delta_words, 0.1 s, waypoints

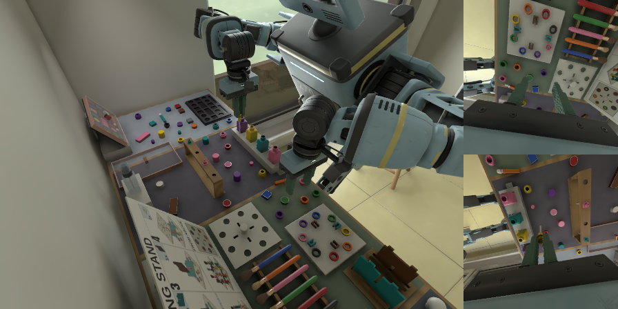R 11 448 681, 0 100 -1, -86 0 -51, 11. L 156 494 408, 0 100 0, -85 0 -52, 48. Base. Camera 666, -2 68 73, 100 3 0

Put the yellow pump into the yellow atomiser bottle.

R right 46 down 10 away 76 tipaway 0 close 2 L right 0 tipaway 0 B500500500
